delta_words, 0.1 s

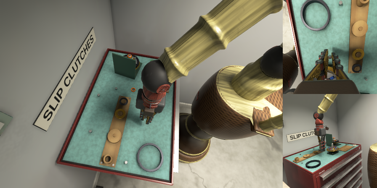R 59 536 206, 0 100 -1, -99 0 16, 11. Camera 609, 7 85 52, 100 -8 0

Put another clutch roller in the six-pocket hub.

R right 22 up 6 away 39 cw 1 close 4
